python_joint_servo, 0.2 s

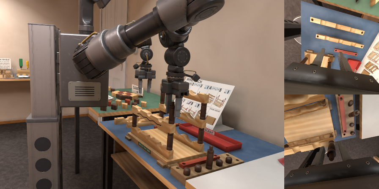R joints 128 39 -117 142 -66 16 -7, 368 -253 215, 0 0 -100, 27 -96 0, 44. L joints 122 34 -110 139 -69 16 119, 378 219 210, 0 0 -100, 96 27 0, 44. Torso joints 664. Base. Camera 44 -1050 439, 24 95 -19, 97 -24 5
right.servo_j([2.232, 0.676, -2.050, 2.473, -1.152, 0.284, -0.115])
right.gripper.move(0.044)
left.servo_j([2.126, 0.590, -1.923, 2.428, -1.209, 0.276, 2.084])
left.gripper.move(0.044)
torso.move(0.664)
base.move(0.000, 0.000, 0.000)

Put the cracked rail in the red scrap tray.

right.servo_j([2.198, 0.673, -2.058, 2.479, -1.149, 0.241, -0.111])
right.gripper.move(0.004)
